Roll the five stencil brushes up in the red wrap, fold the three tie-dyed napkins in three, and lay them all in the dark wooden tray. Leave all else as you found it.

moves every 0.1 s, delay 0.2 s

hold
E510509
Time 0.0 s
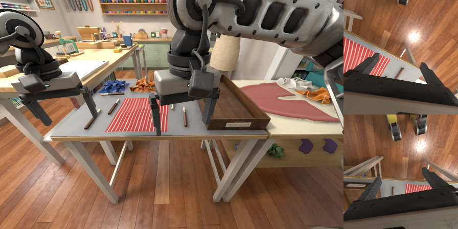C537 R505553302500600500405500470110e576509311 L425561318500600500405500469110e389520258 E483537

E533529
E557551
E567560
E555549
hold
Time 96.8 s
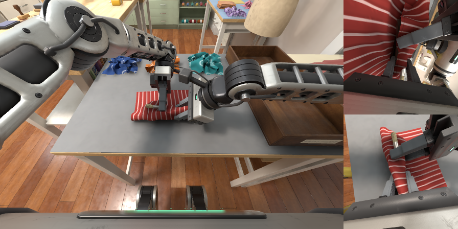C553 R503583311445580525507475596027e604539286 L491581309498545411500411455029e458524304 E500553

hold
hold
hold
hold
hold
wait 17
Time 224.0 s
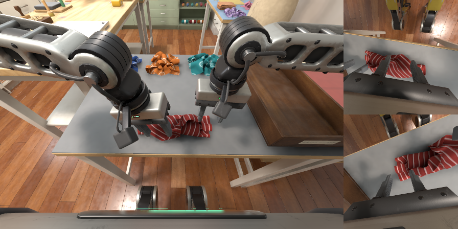C553 R528580302500600501401500510047e599527291 L490579289528596500405527514054e404517293 E500553

hold
hold
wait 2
R500504500500500502497 L501505500500500503500
R500508499500500504500 L502510500500500506500e516495508
R501511499500499504500 L502513500500500508500
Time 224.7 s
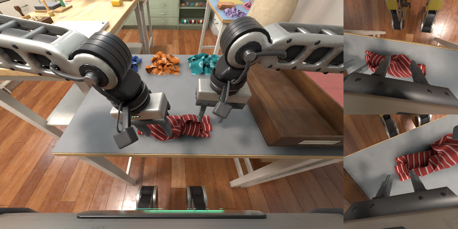C553 R528580302499600501401499511044e600528291 L490579289526597500404526514054e405517294 E500553

R500511500500499504500 L502514500500499508500
R500512500499500504500 L502515501500499508500
R501512499500500504500 L502515500500500508500
R500510499500500504497 L502512500501500508500
R500508499500500504500 L502509500501500507500
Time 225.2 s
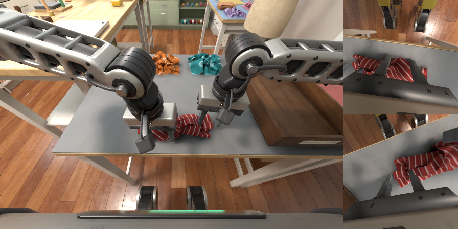C553 R528586301491600500401491510044e604532288 L491587289511599500401511513054e416516299 E500553

L501505500500500504500
R501503500 L500502500500500501497
L500501500500500500509
hold
hold
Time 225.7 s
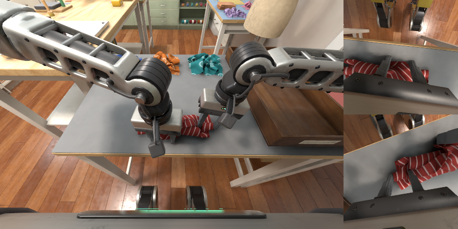C553 R528588301487599500401487510041e606534286 L492589289504600501401503513053e421516301 E500553

hold
hold
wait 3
R500500500500500500489 L500501500499500500490
R500500500500500500477 L500501500499500500490
L500502500500500499490
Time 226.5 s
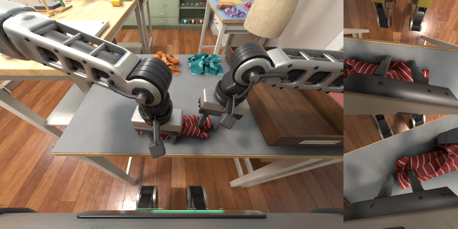C553 R528588301487599500401487510039e605534286 L492589289503600500401503513051e422516301 E500553

L500502500500500499490
L501501500500500499490
R500501500 L501501500500500499490
L501501500499500499490
L501501500499500500496
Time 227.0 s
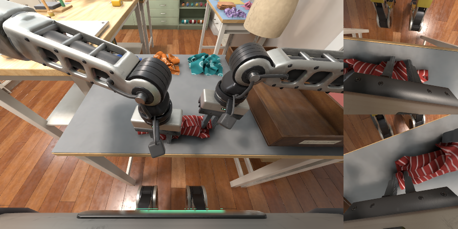C553 R528589301487599500401487510018e605534286 L492589289504600501401503513023e421516301 E500553

hold
hold
R500500500500500500491 L500501500500500499490
R500500500500500500491 L500501500500500499490
R500500500500500500492 L500501500500500500495
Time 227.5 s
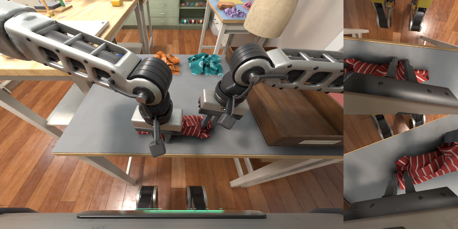C553 R528589301487599500401487510016e605534286 L492589289504600500401503513009e421516301 E500553

L500501500500500500495
R500501500500500500495
hold
hold
hold
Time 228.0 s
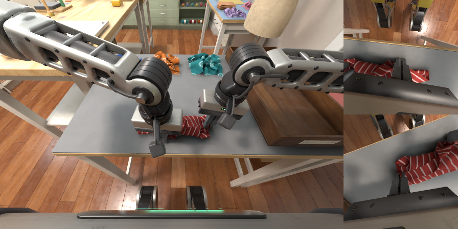C553 R528589301487599500401487510002e605534286 L492589289504600501401504513002e421516301 E500553

hold
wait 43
R500496501 L498496501
R500491501499500499500 L496490502
R499488500 L494486504
R498487500 L493484505499501500500
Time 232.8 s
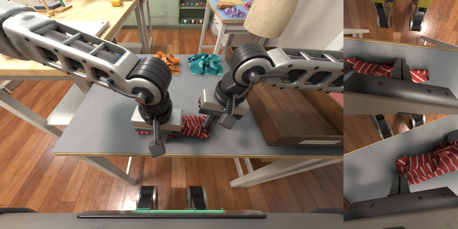C553 R528587301487599500401488510002e605533286 L491588289504600500401504513002e420515300 E500553

R499487501 L492484507499500499500
R499487502500499501500 L491485509500500498500
R498486503 L488485512500500497500
R498486504 L487485514500500497500
R498487504 L487486515500500497500
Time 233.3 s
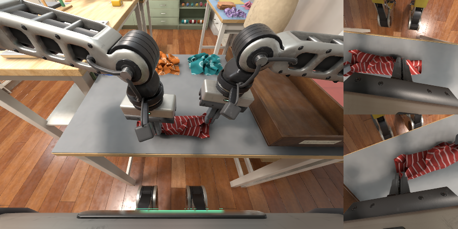C553 R527580302487599499401487509002e604530287 L487579293506600500401506514002e411512296 E500553

R498488504500500501500 L488488514500500497500
R498489504e499492501 L489490514500500498500e487497491
R498489504 L491490515500500499500
R499490504 L492491515500500499500
R499491504 L492492514500500498500
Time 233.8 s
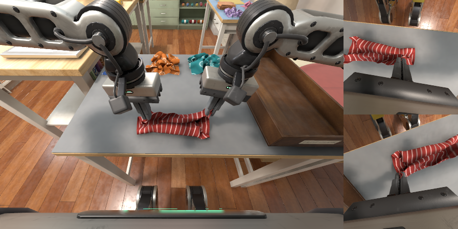C553 R526573304486599499401486509002e603526288 L480573301511599499402511513002e403511291 E500553

R499493504 L493494511
R499495503 L494496508500500499500
R500497502 L497498505
hold
hold
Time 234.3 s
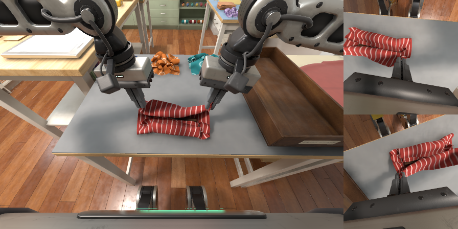C553 R525569306486599499401486509002e602525289 L476569307514599499402514514002e399512288 E500553

hold
hold
R500502506500500499500 L500501506500499501500
R500505512500499498500 L500503513500498502500
R500507517501499498500 L500505518500497502500
R501507520501499498500 L499505521501497502500
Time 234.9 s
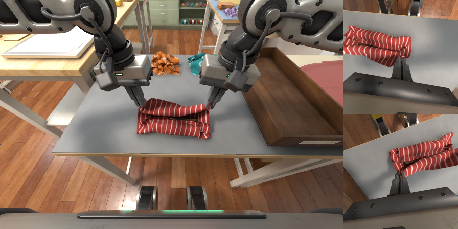C553 R525570308487599499401488509002e601525290 L476569309513599499402513513002e401512290 E500553

R501507520501499498500 L499506522501498502500
R500508521501499498500 L499508522500498502500
R500510521500499498500 L498510521500498502500
R500512521500499497500 L498511521500498502500e509502506
R500514521501498497500 L498514521500498502500
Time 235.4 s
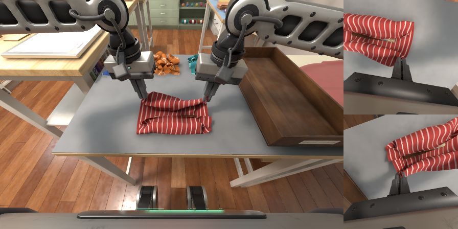C553 R525574319491600500401491507002e597527293 L476573321509600500401509508002e405514293 E500553

R500515521501498498500 L498515521500499502500
R500514520501499498500 L498515520500499503500
R500512519501499498500 L499513520501498503500
R500510517500499498500 L499510518
R500508517 L499508517
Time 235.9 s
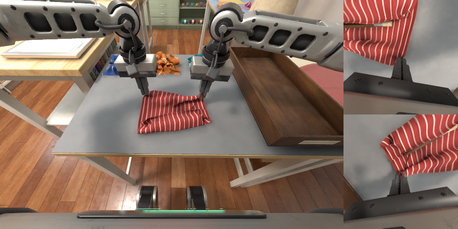C553 R525582330496600500400496504002e591530297 L475581333504600500400504505002e411518297 E500553

R500506517 L499508516500500501500
R501506516501500499500 L500507516
R501506515 L500506515500499501500
R500505514500500499500 L499506514
R500504513500500499500 L499505512501500501500
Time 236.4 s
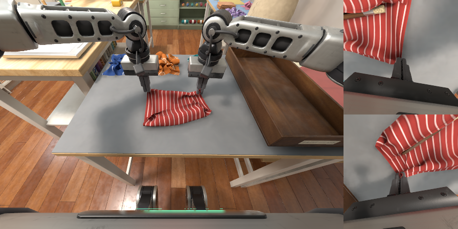C553 R525586339498600500400498503002e586532299 L474585342502600500400502504002e416521300 E500553

R500505512 L500504511501499501500
R500504510501500499500 L500504509
R500504508 L500504507500500501500
R500504505501500499500 L500502505
L500500502
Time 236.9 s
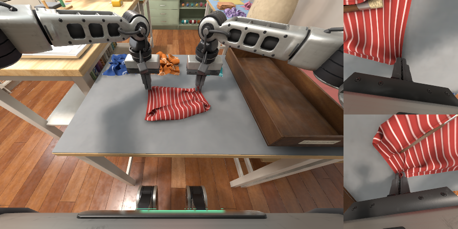C553 R525587346499600500400499503002e582532301 L474588348501600500400501503002e420522302 E500553

hold
hold
R501502501499500500512 L500500501500499500512
R502501502499500500528 L499499501500499500528
R502499501 L498498501
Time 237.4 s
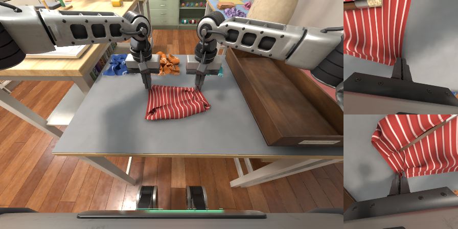C553 R525588347500600500400500503014e582532301 L474588349500600500400500502014e420522302 E500553

R503496501500499500505 L497496501500500500505
R503490501 L497490501
R503484501500499500505 L498485500500499500505
R502479501 L499481498
R502478500 L499478496500499500503
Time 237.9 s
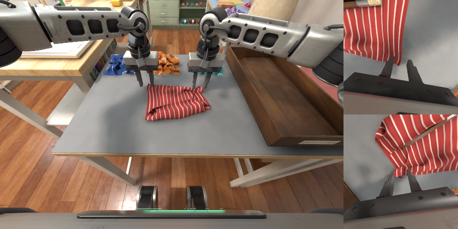C553 R527584347500600500400500502040e582530301 L473584349500600500400500502040e419520301 E500553

R499480497 L500479492
R497482494500499500505 L502482488e496486496
R494483489 L503483482
R493484485 L503483477500499500505
R491485483 L504485475
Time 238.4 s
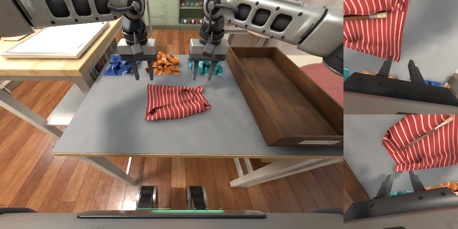C553 R526573344500600500400500501045e583525300 L473573343500600501400500501043e416514299 E500553

R491487484500499500505 L504487476
R493489486e500491499 L503489479
R494492489 L503492484499499500500
L502495492
L500498498499500500503
